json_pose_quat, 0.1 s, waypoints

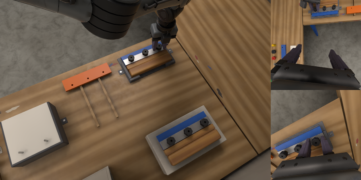R 558 -312 911, 0 0 -100, 97 -26 0, 35. L 529 -17 1107, 13 -40 -91, -96 18 -21, 94. Base. Camera 225 -660 1552, 21 30 -93, 89 -46 5
{"right": {"position": [0.558, -0.312, 0.911], "rotation": [0.001, 0.794, 0.608, 0.002], "gripper": 0.035}, "left": {"position": [0.529, -0.017, 1.107], "rotation": [0.075, 0.608, -0.765, 0.198], "gripper": 0.094}, "base": [0.000, 0.000, 0.000]}

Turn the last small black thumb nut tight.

{"right": {"position": [0.559, -0.312, 0.911], "rotation": [0.001, 0.771, 0.637, 0.003], "gripper": 0.000}, "left": {"position": [0.529, -0.016, 1.107]}}
